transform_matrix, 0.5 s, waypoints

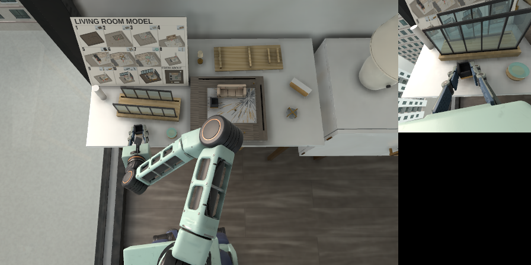R 517 144 39, 80 3 -60, 4 -100 0, 33. Base. Camera 172 -62 1172, 27 -3 -96, -12 -99 0
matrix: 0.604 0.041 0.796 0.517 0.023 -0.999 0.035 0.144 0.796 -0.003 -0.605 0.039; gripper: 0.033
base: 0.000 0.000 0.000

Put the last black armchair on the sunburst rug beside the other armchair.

matrix: 0.602 0.017 0.798 0.519 0.015 -1.000 0.010 0.092 0.798 0.006 -0.602 0.125; gripper: 0.023
